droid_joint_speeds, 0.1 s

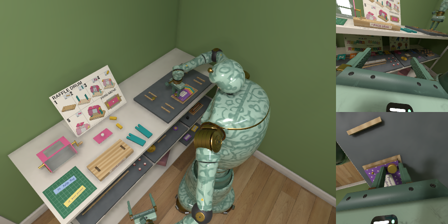R joints 91 51 -98 107 -127 93 -45, 464 -244 55, 0 0 -100, 96 -27 0, 36. L joints -25 43 22 61 -58 99 -156, 282 505 -25, 77 -64 -7, -64 -77 -4, 110. Torso joints 304. Base. Camera 10 786 1132, 29 -59 -75, -87 -49 4

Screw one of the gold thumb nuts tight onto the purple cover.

[0.20, 0.01, -0.29, 0.03, 0.18, -0.24, -2.11, 0.67, -0.01, 0.00, 0.01, 0.01, 0.00, -0.01, 0.00, 0.00, 0.000, 0.000, 0.000, 0.00]
